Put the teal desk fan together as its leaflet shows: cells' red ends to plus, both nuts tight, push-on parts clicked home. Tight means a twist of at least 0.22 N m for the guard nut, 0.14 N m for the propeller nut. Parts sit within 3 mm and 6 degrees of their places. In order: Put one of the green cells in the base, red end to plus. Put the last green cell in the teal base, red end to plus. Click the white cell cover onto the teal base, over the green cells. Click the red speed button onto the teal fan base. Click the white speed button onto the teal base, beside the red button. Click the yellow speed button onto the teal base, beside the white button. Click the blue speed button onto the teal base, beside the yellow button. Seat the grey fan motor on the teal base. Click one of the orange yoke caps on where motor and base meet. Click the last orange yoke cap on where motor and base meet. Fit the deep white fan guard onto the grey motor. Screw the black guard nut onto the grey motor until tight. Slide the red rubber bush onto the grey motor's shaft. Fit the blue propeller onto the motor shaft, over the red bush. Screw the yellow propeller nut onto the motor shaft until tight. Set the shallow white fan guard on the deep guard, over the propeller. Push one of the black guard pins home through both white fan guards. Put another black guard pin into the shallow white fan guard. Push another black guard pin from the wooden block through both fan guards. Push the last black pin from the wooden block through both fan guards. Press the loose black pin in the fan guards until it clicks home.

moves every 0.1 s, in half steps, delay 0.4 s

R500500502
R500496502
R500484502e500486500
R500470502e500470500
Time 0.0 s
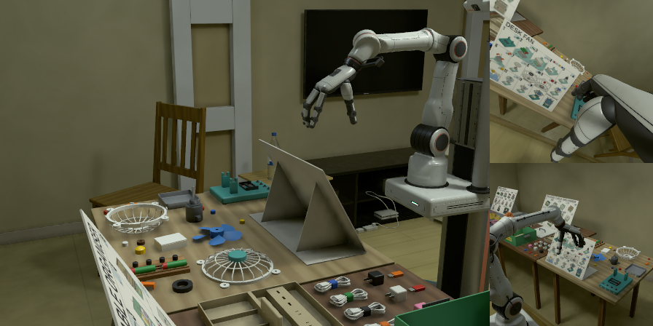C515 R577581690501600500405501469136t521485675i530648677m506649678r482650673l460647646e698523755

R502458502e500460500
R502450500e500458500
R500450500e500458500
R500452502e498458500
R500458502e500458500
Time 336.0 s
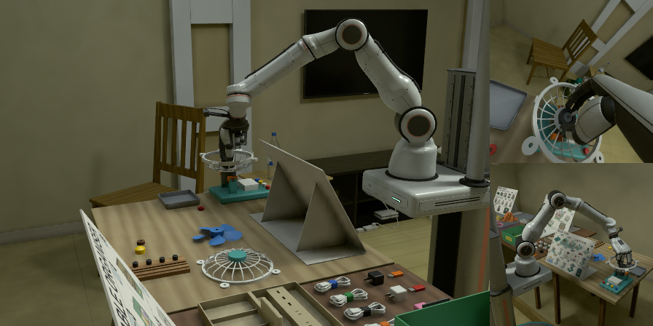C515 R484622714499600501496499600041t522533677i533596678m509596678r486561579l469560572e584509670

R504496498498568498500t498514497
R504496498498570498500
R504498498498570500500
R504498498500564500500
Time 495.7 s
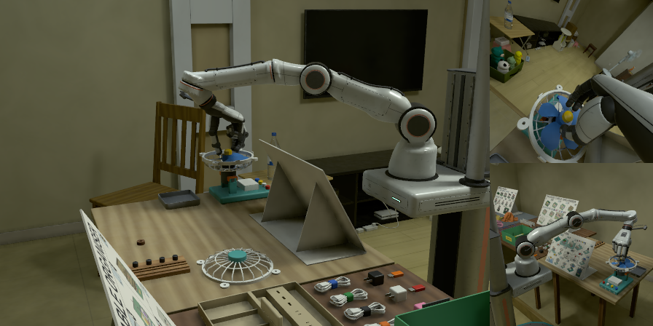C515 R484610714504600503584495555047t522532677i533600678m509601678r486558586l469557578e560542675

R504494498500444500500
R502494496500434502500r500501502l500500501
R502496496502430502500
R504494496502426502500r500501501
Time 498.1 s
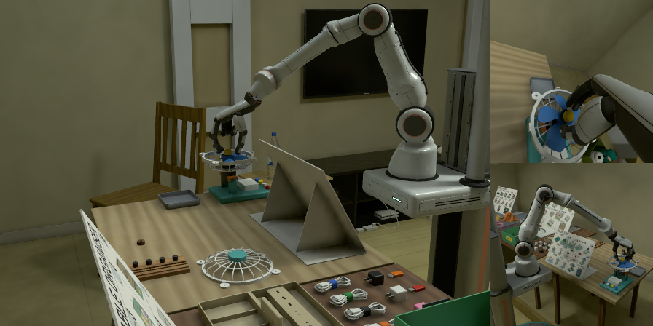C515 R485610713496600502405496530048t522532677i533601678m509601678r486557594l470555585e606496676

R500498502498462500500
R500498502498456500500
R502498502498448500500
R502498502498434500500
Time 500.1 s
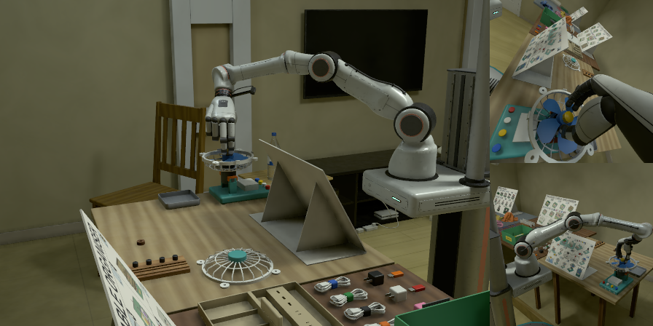C515 R485610714499600496497496400048t522532677i533601678m509601678r486557594l470555585e572535701

Rt499510500i500493500m500494500
Rt500499500i500496500m500496500
Rt500501499i500499499m500499499r500500499l500500499
Rt501505498i500497498m500497498r500500496l501500496
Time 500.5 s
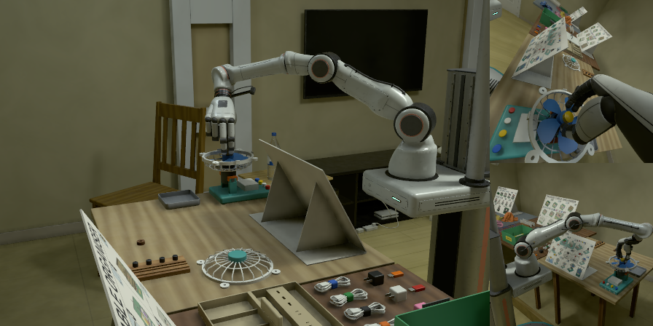C515 R485610714500600496496496400036t522537677i533594678m509595678r486557594l470555585e571535701

Rt501508497
R504496498500508500500t500508498i500496499m499496499r500500496l501501496
R504496498500522502500r500500496l501501496
R504496498500540502500r500500496
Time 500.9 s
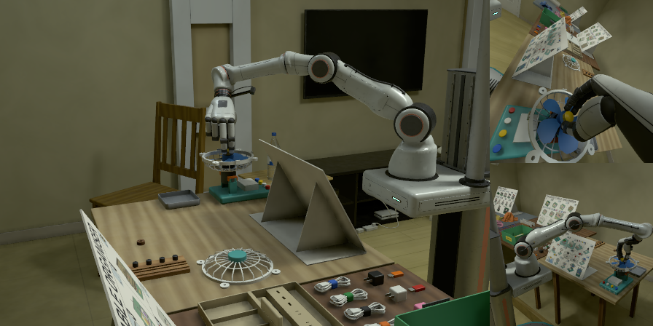C515 R484610714500600496496496400024t521542677i533586678m509588678r486557593l470555584e571535701

R504496498500558502500t501507499r500501496l501501497
R504496496500568502500t502507499r499501496l500501497
R506496496500574504500
R506496498500574504500t502508498m500495498r499501496l500501497
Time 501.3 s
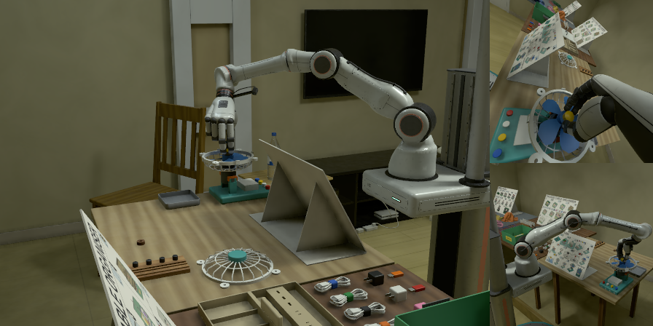C515 R485611714500600496485496401022t521543676i534585677m508588678r486557587l470556579e573532701

R506496498502572504500
R504496496502572504500i499496499r500502498l500501498
R504496496502572504500
R504496496502568502500r500502499l500501499
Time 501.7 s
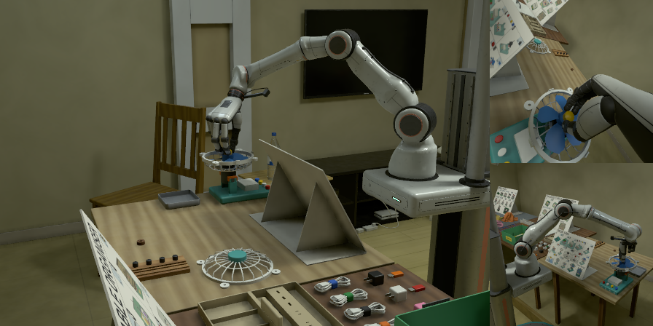C515 R485611714499600496439496421021t521544676i534585677m508588678r486557583l470558575e585516697

R504494496502562502500
R504496496504556502500r499502499
R504496498504548502500
R502496498504540500500
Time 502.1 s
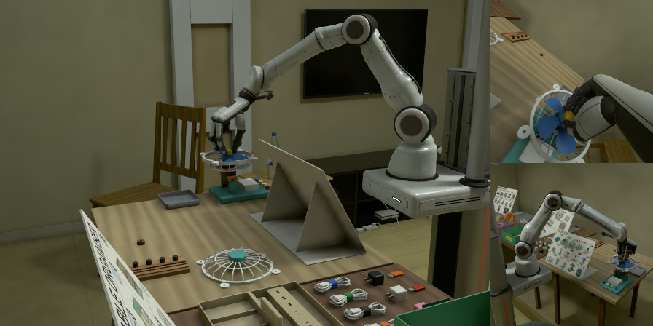C515 R485611714497600497407496465021t521544676i534585678m508588678r486559581l469559573e597504688

R502496498502536500500
R502496496502532500500
R502496496502528500500
R502496498502526500500
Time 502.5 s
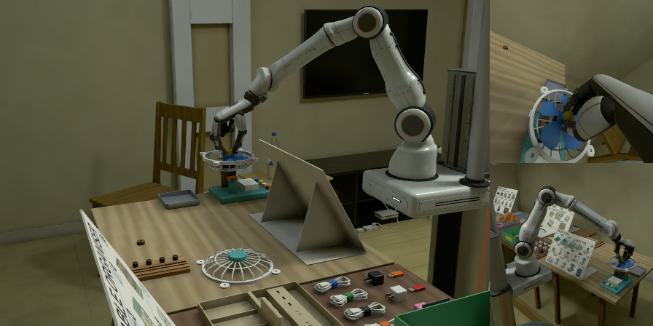C515 R485610714496600499400496503021t521544676i534585678m508588678r485561580l469560573e604498681

R502496498502524500500
R502496498502526500500
R502496498502526500500
R502496498502528500500
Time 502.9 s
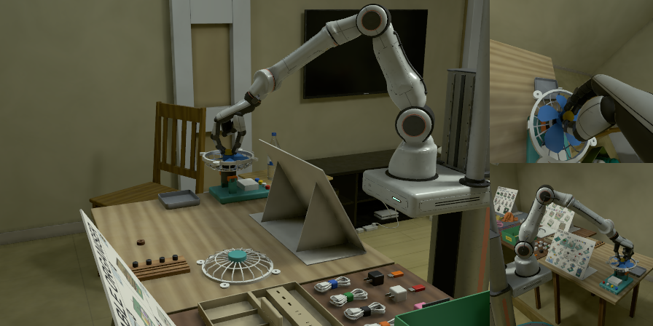C515 R485611713496600500404496527021t521544676i534585678m508588678r485561580l469560573e606497678

R502496498502532500500
R502496498502536500500
R502494498502538500500
R500494498502544498500
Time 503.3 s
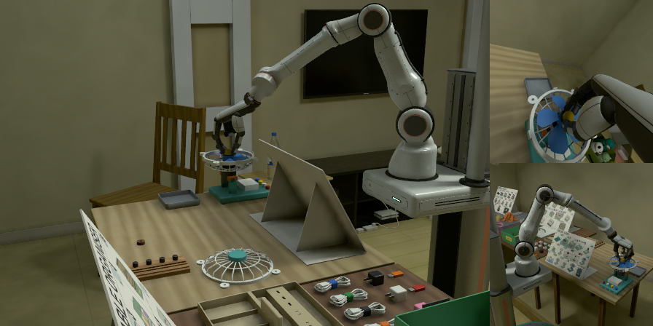C515 R485611713496600501411496545021t521544676i534585678m508588678r485561580l469560573e606496675

R500494498502556498500
R500494498502568500500
R500494498502574500500
R500494500502574498500
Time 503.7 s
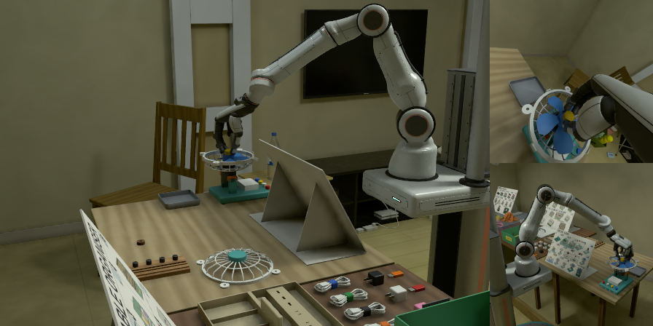C515 R485611713496600502426496567021t521544676i534586678m509588678r485561580l469560573e604497673

R500494500502572498500
R500494500502572498500
R500494500502572498500
R500496500500572498500
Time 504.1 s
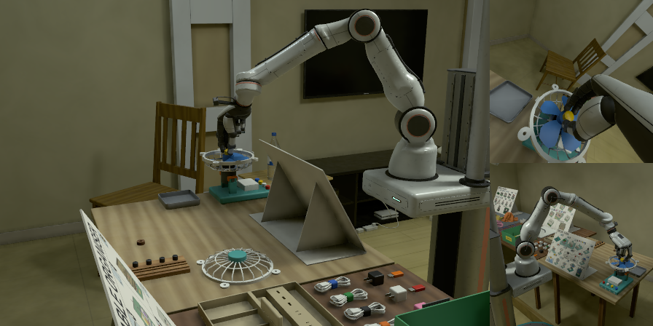C515 R485611713498600503468496595021t521544676i534586678m509588678r485561580l469560573e596500670

R500496500500572500500
R502494500500572500500
R502494500500570498500
R502496500498566498500
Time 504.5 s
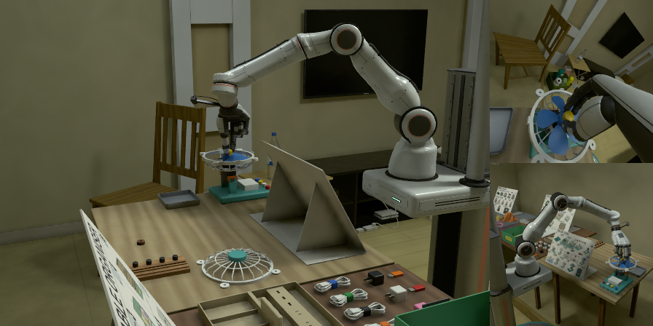C515 R484611713500600504521496598022t521544676i534586678m509588678r485561580l469560573e582511669

R502498500498554500500
R502498500498540500500
R504498498498522500500
hold
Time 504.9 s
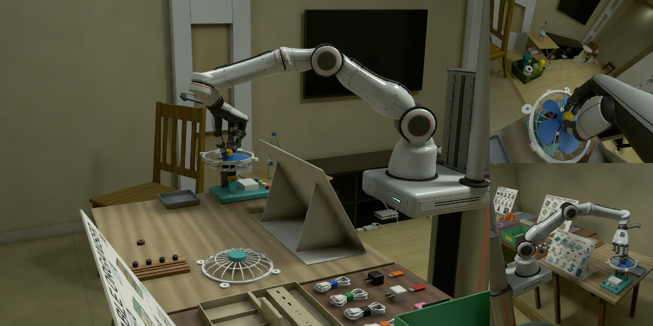C515 R484610714503600504568495573022t521544676i534586678m508588678r485561580l469560573e567527672

R504498498
hold
Rt501505499i499497499m500496499
Rt500502500i500499500m500499500
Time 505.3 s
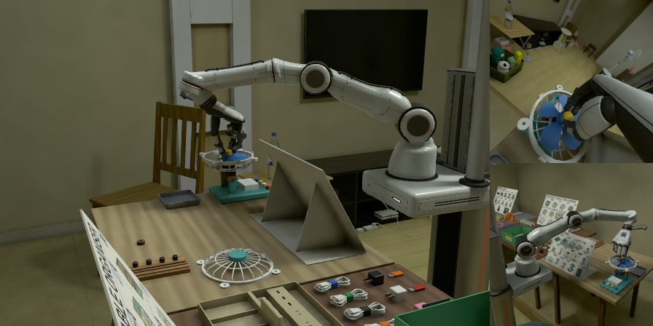C515 R484610714503600502584496554021t522544676i534585678m508587678r485561580l469560573e560541675

Rt500499500i500501500m500501500
Rt500499500i500502500m500502500
Rt500498500i500502500m500502500
Rt500498500i500502500m500503500
Rt500495500i500507500m500506500r500499502l500499502
Rt500490500i500513500m500511500r500498506l500500504
Rt500493500r500498505l500498505
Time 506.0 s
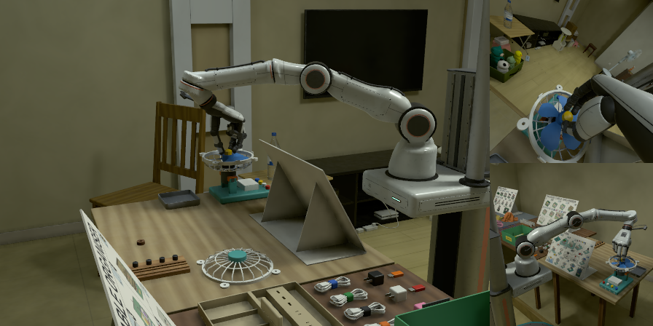C515 R484610714504600502584496555025t522542676i534587678m509589678r485561580l469560573e560541675

Rr500498509l502497508
Rt500499500
Rr500499507l501498504
R502498500500496500500r500500503l500500502
